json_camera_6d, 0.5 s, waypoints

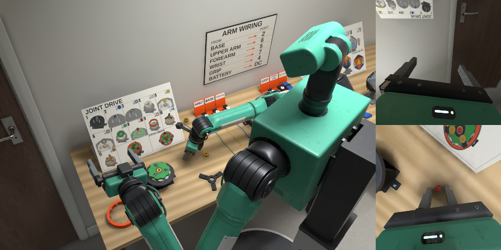R -9 138 1559, -34 63 70, 22 -67 71, 34. L -220 97 959, -54 -53 66, -83 22 -51, 110. Base. Camera 1996, 1 -72 -69
{"right": {"position": [-0.009, 0.138, 1.559], "rotation": [-0.916, -0.392, -0.088, 0.219, -0.671, 0.708], "gripper": 0.034}, "left": {"position": [-0.220, 0.097, 0.959], "rotation": [-0.125, 0.820, 0.558, -0.835, 0.217, -0.506], "gripper": 0.110}, "base": [0.000, 0.000, 0.000]}

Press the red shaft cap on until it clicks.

{"right": {"position": [-0.009, 0.141, 1.564], "rotation": [-0.918, -0.387, -0.085, 0.219, -0.674, 0.706], "gripper": 0.034}, "left": {"position": [-0.220, 0.097, 0.959], "rotation": [-0.126, 0.820, 0.558, -0.835, 0.217, -0.506], "gripper": 0.110}, "base": [0.000, 0.000, -0.001]}
